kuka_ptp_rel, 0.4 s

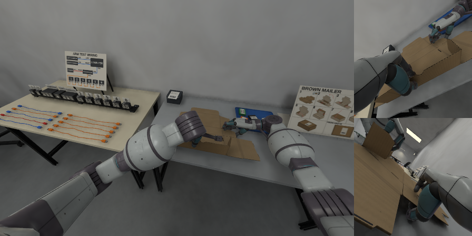R joints 70 25 -32 48 112 -81 -92, 833 -164 30, 3 57 -82, 5 82 57, 21, tips 25 30 134, 25 87 135, 9 54 93. L joints 59 26 -47 125 15 -105 55, 617 30 134, 0 0 -100, -100 -3 0, 0, tips 22 -44 151, 31 -61 154, 7 -62 153. Torso joints 468. Base. Camera 204 20 655, 73 18 -66, 24 -97 0

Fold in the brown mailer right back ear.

R: PTP_REL {A1 0.82, A2 -0.93, A3 -0.83, A4 -0.33, A5 -0.97, A6 0.77, A7 0.76}
R: GRIP(20.7)
R: SET_thumb({thumb_x -0.1, thumb_y -0.4, thumb_z -1.0})
L: PTP_REL {A1 -3.88, A2 1.16, A3 -1.83, A4 -2.56, A5 -3.38, A6 6.07, A7 0.55}
